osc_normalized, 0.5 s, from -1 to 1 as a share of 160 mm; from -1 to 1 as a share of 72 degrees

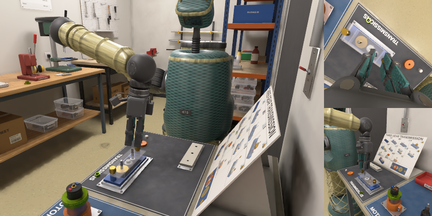R 637 -51 101, 5 -12 -99, -94 -33 -1, 25. Camera 1208 270 429, -88 -35 -32, -37 93 1

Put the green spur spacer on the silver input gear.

[0.207, -0.117, 0.039, -0.110, -0.069, 0.345, 0.38]
